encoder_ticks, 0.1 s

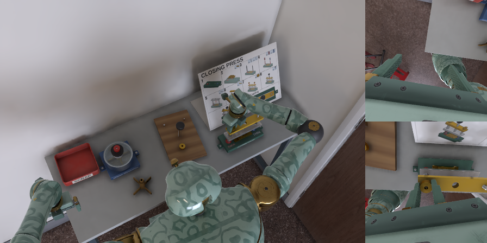R joints 105 71 -96 111 -123 107 166, 453 -363 142, 0 0 -100, 35 -94 0, 25. L joints 19 131 -14 130 143 -74 44, 335 399 231, 0 0 -100, 0 -100 0, 110. Torso joints 274. Base. Camera -220 235 1559, 47 -25 -85, -42 -91 3
3245,2851,950,3312,647,3260,3942,25,2262,3541,1883,3525,3670,1201,2552,110,274,0,0,2048

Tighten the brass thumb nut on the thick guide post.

3245,2849,949,3310,648,3264,3939,0,2262,3541,1883,3526,3670,1201,2553,110,274,0,0,2048
